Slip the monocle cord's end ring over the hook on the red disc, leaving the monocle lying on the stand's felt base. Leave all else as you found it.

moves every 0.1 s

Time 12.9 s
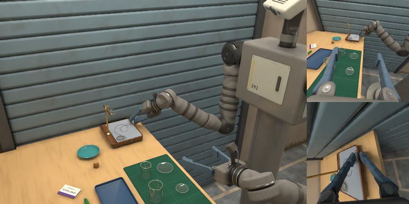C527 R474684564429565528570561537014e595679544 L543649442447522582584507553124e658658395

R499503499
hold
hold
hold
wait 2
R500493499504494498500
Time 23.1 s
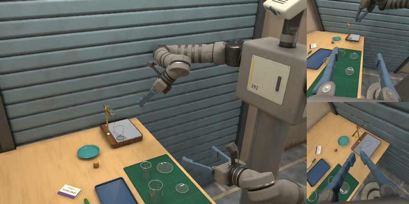C527 R488635518436574519528500596016e514598587 L543649442447522582584507553124e658658395

hold
hold
hold
hold
hold
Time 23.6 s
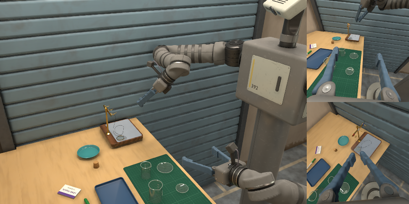C527 R488635518436574519528500596016e514598587 L543649442447522582584507553124e658658395

hold
hold
hold
hold
hold
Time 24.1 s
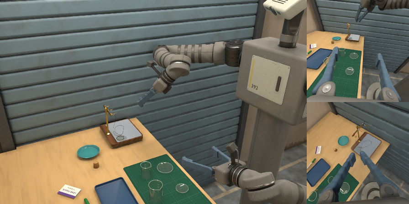C527 R488635518436574519528500596016e514598587 L543649442447522582584507553124e658658395

hold
hold
hold
hold
hold
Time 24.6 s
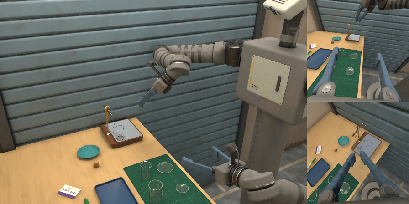C527 R488635518436574519528500596016e514598587 L543649442447522582584507553124e658658395

done
